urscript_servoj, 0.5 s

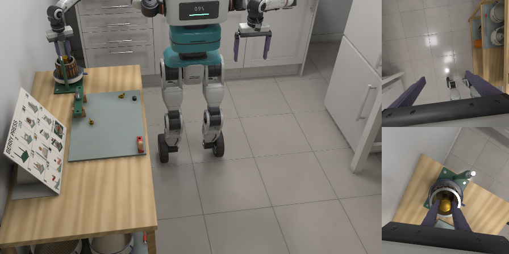R joints 61 130 -87 86 -70 72 114, 78 -714 155, 0 0 -100, -34 94 0, 37. L joints 114 34 -92 83 -71 103 -129, 492 181 335, 0 0 -100, 0 -100 0, 128. Torso joints 384. Base. Camera 2085 -373 1354, -74 13 -66, 16 99 1
servoj([1.0723, 2.2611, -1.5163, 1.5032, -1.2225, 1.2643, 1.9960]) # right
rq_move(181) # right
servoj([1.9920, 0.5886, -1.6097, 1.4549, -1.2415, 1.8015, -2.2431]) # left
rq_move(0) # left
set_torso([0.384])
set_base([0.000, 0.000, 0.0000])

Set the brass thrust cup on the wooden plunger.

servoj([1.0727, 2.2602, -1.5205, 1.5039, -1.2227, 1.2593, 1.9965]) # right
rq_move(151) # right
